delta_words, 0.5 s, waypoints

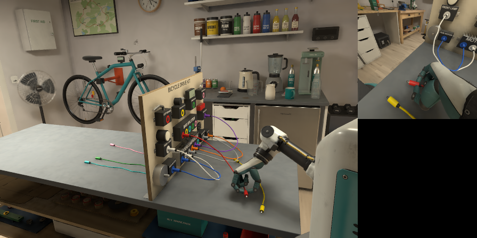R 209 533 791, -9 88 -47, -98 0 20, 1, tips 18 34 106, 19 56 108, 7 45 63, -10 41 57, -22 41 52. Base. Camera 560, -2 29 96, 100 5 0

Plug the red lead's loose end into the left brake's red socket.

R left 41 up 73 away 25 tipaway 1 cw 20 tipright 3 close 1t501506497i501494497m500500500r499501499l500500500 B500500500
